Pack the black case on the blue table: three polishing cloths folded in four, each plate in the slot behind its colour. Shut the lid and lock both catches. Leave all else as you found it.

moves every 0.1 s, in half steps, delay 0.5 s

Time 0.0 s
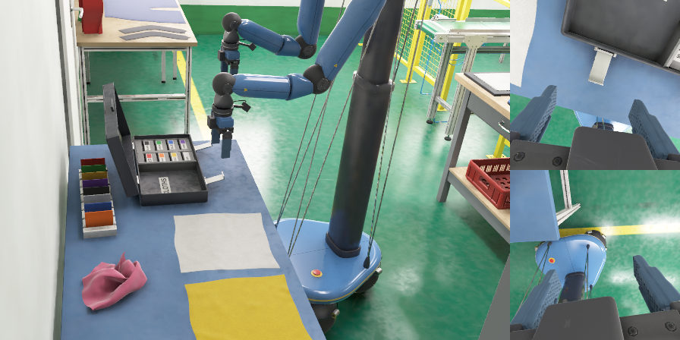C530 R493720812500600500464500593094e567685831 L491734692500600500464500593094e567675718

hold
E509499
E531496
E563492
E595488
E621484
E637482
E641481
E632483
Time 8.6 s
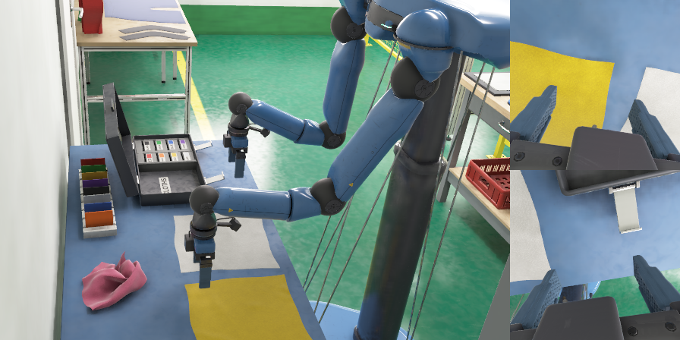C530 R505745681500600500478500598094e580711689 L485759563500600500478500598094e564700577

R471498465500500500460 L490502516500500500460
R458498449500500500460 L487502522
R450498441500500500460 L484504525500500500460
R447498436500500500473 L484504527500500500460
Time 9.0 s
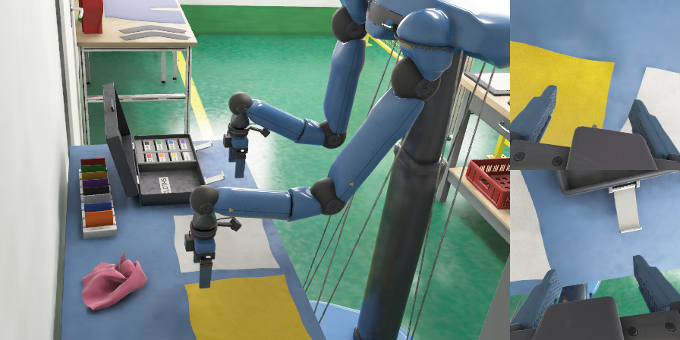C530 R505745681500600500478500598094e580710689 L485759563500600500478500598094e564700577

R447498436 L483502529
R448502441 L483502529
R447510445 L484502527
R444520448 L484502527
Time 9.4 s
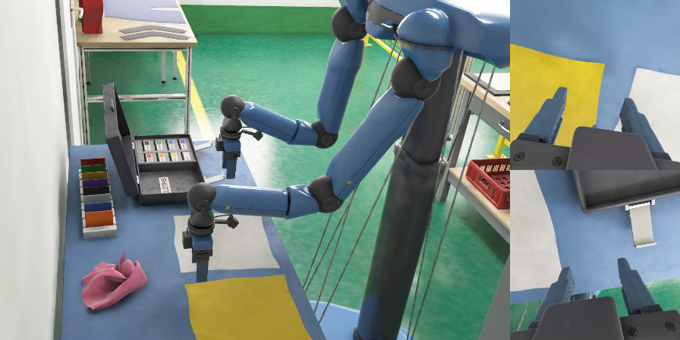C530 R497745672500600500478500598050e574710688 L483759567500600500478500598062e562699578

R442528450 L484504527
R441530452 L483504529
R443530454 L483502529
R446536459 L484502527
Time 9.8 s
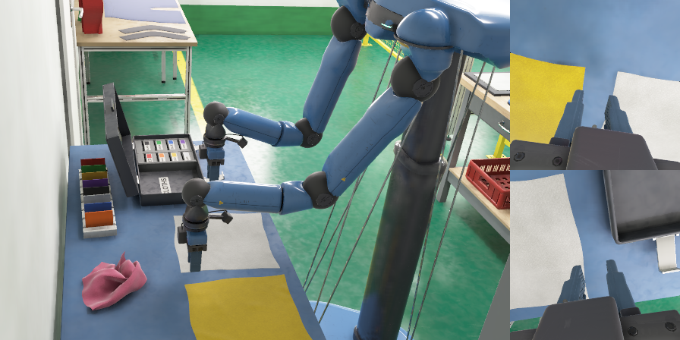C530 R485745659500600501478499598030e560708683 L479760573500600500478500598030e559698580

R452542466 L486502525
R464540479 L489502522
R476532490 L492502517
R488518497
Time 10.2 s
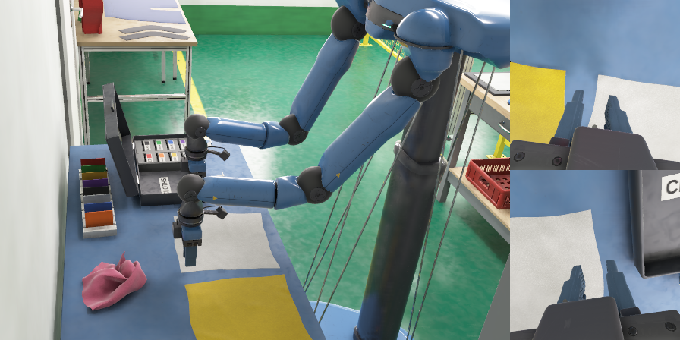C530 R472752648501600501478499598030e548703677 L475761579500600500478500598030e555696582

R498504500
hold
hold
L500500500
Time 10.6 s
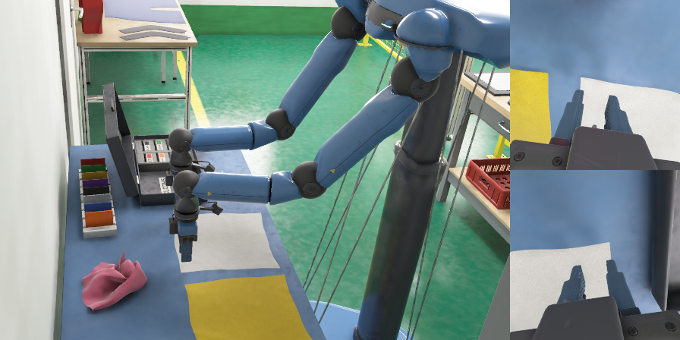C530 R463760641501600501478499598030e537697671 L472762585500600500478500598030e552693584

hold
R500506500 L500504500
R500512500 L500512500
R502520500 L500520500
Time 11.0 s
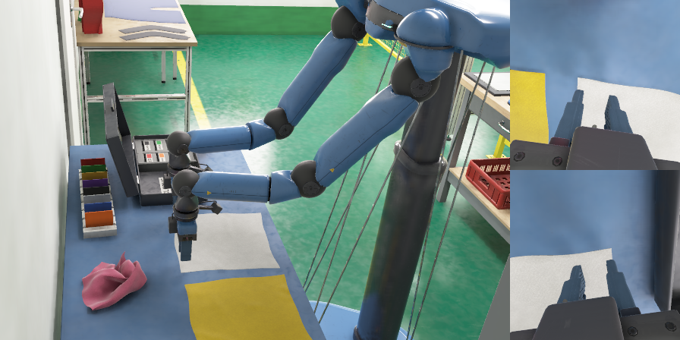C530 R462762641500600500478500598030e535696671 L472762585500600500478500598030e551693585

R500526500 L500526500
R500528500 L500530502
R500528500 L500530502
R500526500 L500524500
R502520500 L500518500
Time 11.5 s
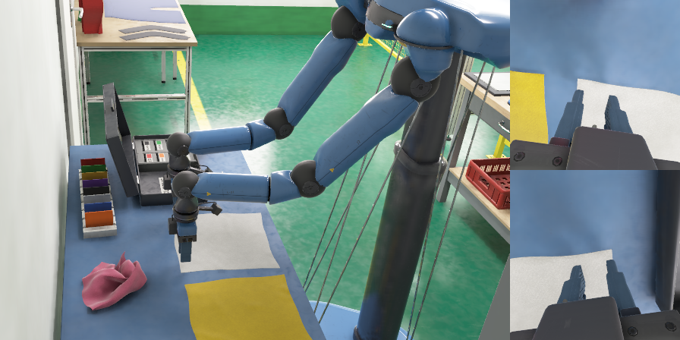C530 R462763641500600500478500598030e535695671 L472763585500600500478500598030e551693585

R502510500 L502510500
hold
L502508500
hold
